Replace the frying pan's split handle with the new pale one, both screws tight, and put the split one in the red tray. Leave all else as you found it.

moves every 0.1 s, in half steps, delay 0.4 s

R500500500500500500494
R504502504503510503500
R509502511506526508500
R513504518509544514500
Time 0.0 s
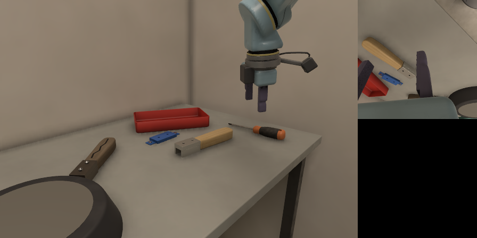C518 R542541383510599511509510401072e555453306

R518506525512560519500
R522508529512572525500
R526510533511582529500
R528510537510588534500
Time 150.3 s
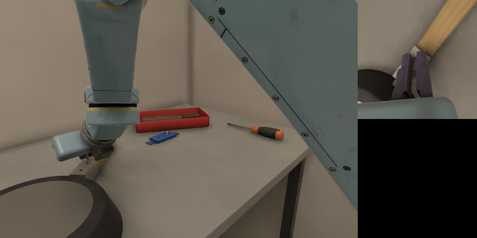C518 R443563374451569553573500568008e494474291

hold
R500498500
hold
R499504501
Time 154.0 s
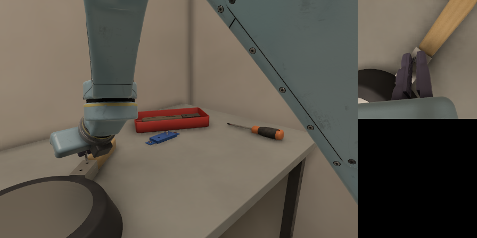C518 R442562374451569553573500568008e497473292

hold
hold
R501506499
R503510497
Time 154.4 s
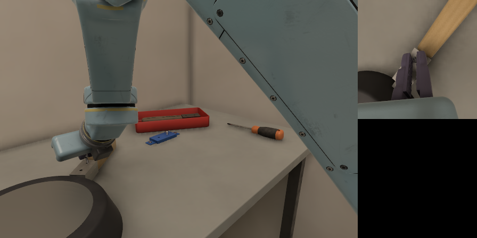C518 R442564375451569553573500568008e494475292

R501510499
R500506500
R500506500
hold
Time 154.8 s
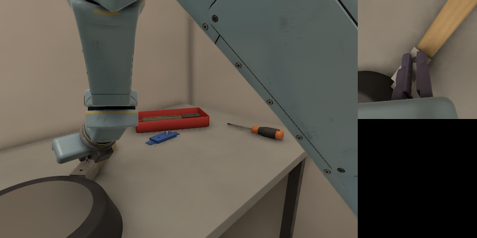C518 R442565375451569553573500568008e493475292

hold
R501504501500500500510
hold
hold
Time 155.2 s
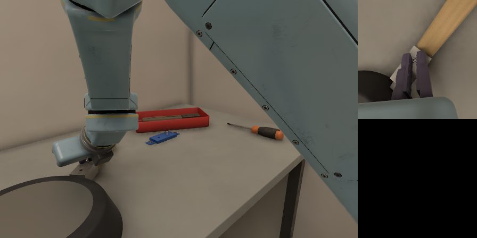C518 R442566375451569553573500568008e492476291

hold
hold
R500498500
R503488503
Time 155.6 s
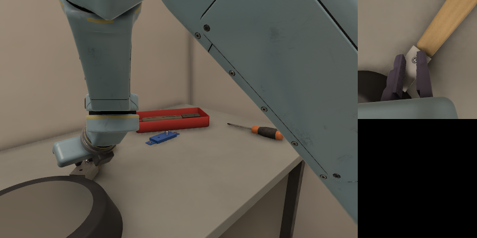C518 R442567375451569553573500568018e492477291

R507466507
R515450517
R538462544499502499500
R563488573499504499500
R576502591500506500500
R579508591
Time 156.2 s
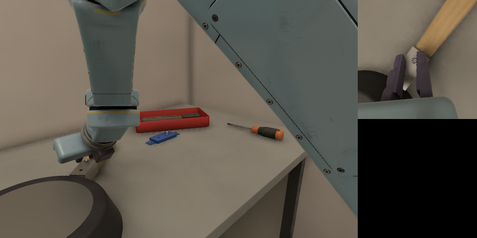C518 R443564375451569553573500568018e495474292

R579508591500504500500
R581506592500506500500
R579506591500506500500
R576508591500506500500
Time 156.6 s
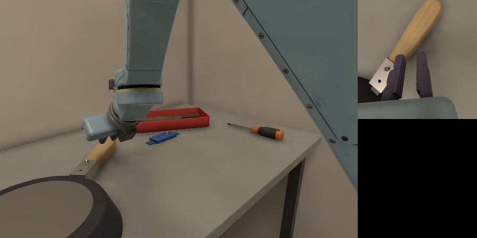C518 R455559389453570554575500566018e502470303

R581508592500506500500e512524569
R575510587500504500500e509528566
R547524566500504500500
R517538541
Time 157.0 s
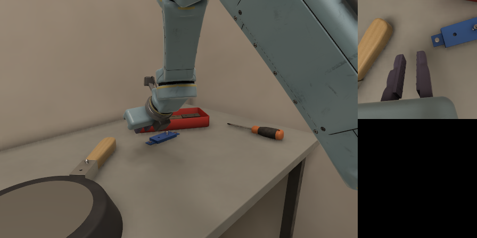C518 R473561409455570556577500563018e505473318

R501528517
R500512506
R500500500501500501500
hold
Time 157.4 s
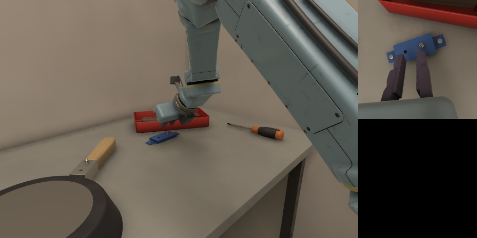C518 R488564427457570557580500560018e507479332

hold
R489506512
R482512522
R486518517
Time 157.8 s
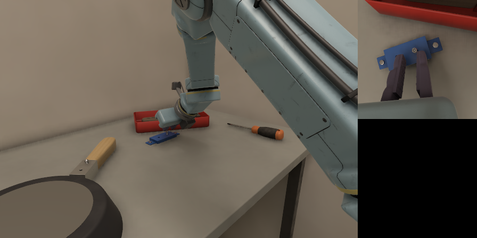C518 R488568429457570557580500560018e506482335

R495518506500500500495
R497512500
hold
hold
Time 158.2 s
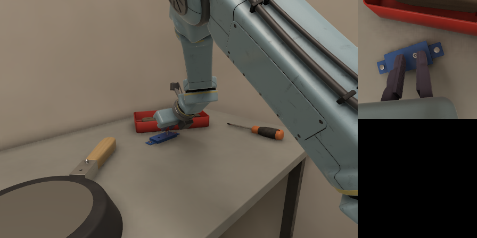C518 R486569432457570557580500560018e505484337

R500500500500500500487
hold
hold
hold
